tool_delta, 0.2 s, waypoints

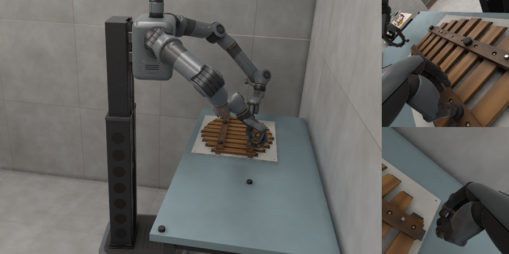R 314 731 1621, 0 100 0, 98 0 -19, 16, tips 17 30 123, 25 63 124, 6 63 124, -14 43 56. L 354 748 2028, 1 100 2, 41 -2 91, 31, tips 17 -23 123, 26 -70 124, 6 -70 124, -13 -40 67. Base. Camera 814, 2 38 93, 100 -4 0

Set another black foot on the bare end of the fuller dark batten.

R548487504500500498484t500509498i500496499m500496499r500499501 L501501512502500501505t497504501i500500500m500500500r500500500 B500500500
